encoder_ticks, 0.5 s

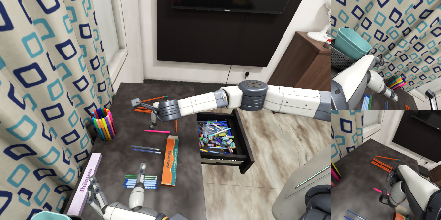R joints 76 -12 -88 52 35 -86 119, 565 95 62, 21 21 -95, 71 -71 0, 11, tips 17 28 106, 18 64 108, 6 43 74, -10 41 66, -21 39 59. L joints -36 21 33 144 15 -33 107, 390 326 198, 91 -40 -14, -40 -92 1, 96, tips 15 12 123, 21 -106 124, 4 -106 125, -13 -107 122, -28 -104 102. Torso joints 480. Camera 198 362 591, 52 -48 -71, -66 -75 3
2911,1908,1051,2642,2448,1072,3400,11,17,28,106,18,64,108,6,43,74,-10,41,66,-21,39,59,1636,2284,2427,3683,2217,1670,3267,96,15,12,123,21,-106,124,4,-106,125,-13,-107,122,-28,-104,102,480

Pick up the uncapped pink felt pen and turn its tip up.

2883,1900,1040,2618,2429,1098,3408,10,18,29,106,18,65,108,6,43,75,-10,40,65,-21,39,60,1636,2284,2427,3683,2217,1670,3267,96,15,12,123,21,-106,124,4,-106,125,-13,-107,122,-28,-104,102,480
